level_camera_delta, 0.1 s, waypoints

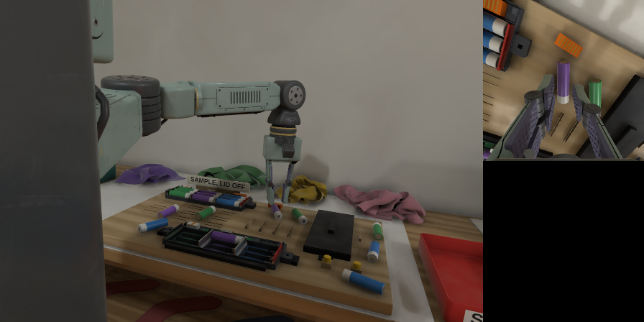R 103 243 782, -1 100 0, 100 1 7, 23. Base. Camera 316, 1 20 98, 100 -5 0

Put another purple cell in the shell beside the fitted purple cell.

R500522500500499500500 B500500500
